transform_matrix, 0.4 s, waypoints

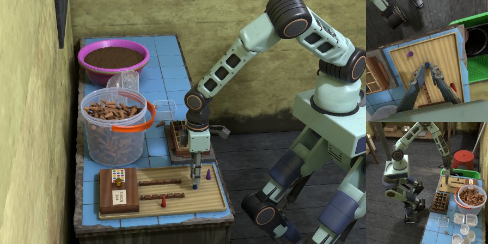R 460 -104 57, 0 0 -100, 36 93 0, 20. Base. Camera 1174 1014 1109, -43 -72 -54, -87 49 3
matrix: -0.931 0.365 -0.003 0.460 0.365 0.931 0.004 -0.104 0.004 0.003 -1.000 0.057; gripper: 0.020
base: 0.000 0.000 0.000

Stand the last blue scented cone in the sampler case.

matrix: -0.931 0.366 -0.004 0.460 0.366 0.931 0.006 -0.104 0.006 0.004 -1.000 0.056; gripper: 0.007
